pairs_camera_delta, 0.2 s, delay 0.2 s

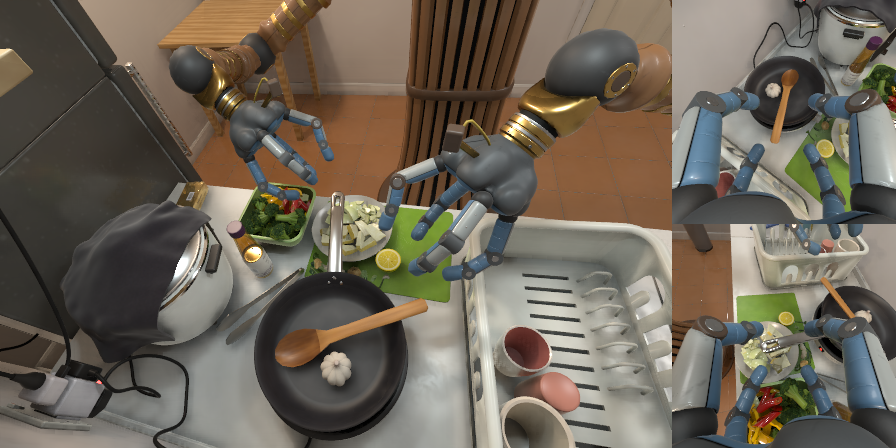R -55 -103 649, 73 64 24, -67 72 15, 85, tips 0 -52 179, 52 0 179, 0 52 179, -52 0 179. L 126 32 469, -56 72 41, -79 -61 -1, 99, tips 0 59 179, 59 0 179, 0 -59 179, -59 0 179. Camera 686, -13 -57 -81

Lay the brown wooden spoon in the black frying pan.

done
